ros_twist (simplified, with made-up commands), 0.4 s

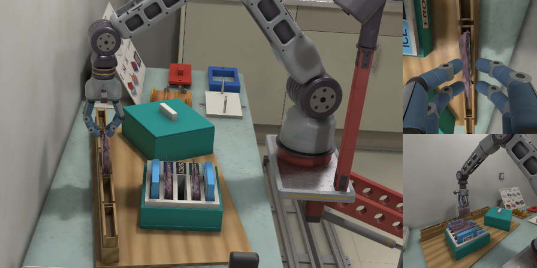R 855 150 178, 0 0 -100, 99 16 0, 16, tips 19 -16 146, 18 15 147, -18 16 147, -18 -16 147. Base. Camera 667 1751 946, -4 -90 -43, -100 1 7

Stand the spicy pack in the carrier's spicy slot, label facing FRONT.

twist: {linear: {x: 0.000, y: 0.000, z: 0.000}, angular: {x: 0.00, y: 0.00, z: 0.00}}
gripper: {position: 0.002}
thumb: {thumb_x: 0.000, thumb_y: 0.015, thumb_z: 0.003}
index: {index_x: 0.000, index_y: -0.016, index_z: 0.000}
middle: {middle_x: 0.000, middle_y: -0.016, middle_z: 0.000}
ring: {ring_x: 0.000, ring_y: 0.016, ring_z: 0.000}
cmd_vel: {linear: {x: 0.000, y: 0.000}, angular: {z: 0.000}}
